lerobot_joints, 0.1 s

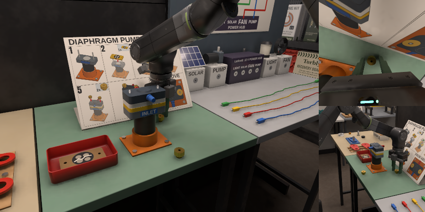R joints -62 56 59 0 65 -8, 420 529 21, 0 0 -100, 94 -34 0, 42. Torso joints 430. Camera -204 329 340, 87 29 -40, 32 -95 1
{"j1.pos": -61.6, "j2.pos": 56.1, "j3.pos": 58.7, "j4.pos": -0.1, "j5.pos": 65.2, "j6.pos": -8.3, "grip.pos": 38, "t1.pos": 430.2}

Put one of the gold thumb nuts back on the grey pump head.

{"j1.pos": -61.7, "j2.pos": 56.1, "j3.pos": 58.7, "j4.pos": -0.1, "j5.pos": 65.1, "j6.pos": -8.3, "grip.pos": 2, "t1.pos": 430.2}
